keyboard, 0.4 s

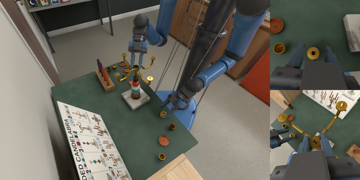R 7 495 570, -11 73 -67, -99 0 16, 30. L 175 718 438, -62 74 -24, -36 0 93, 53. Base. Camera 1519, 0 77 64, 100 0 0

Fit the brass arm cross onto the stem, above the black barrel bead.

R> f30 x11
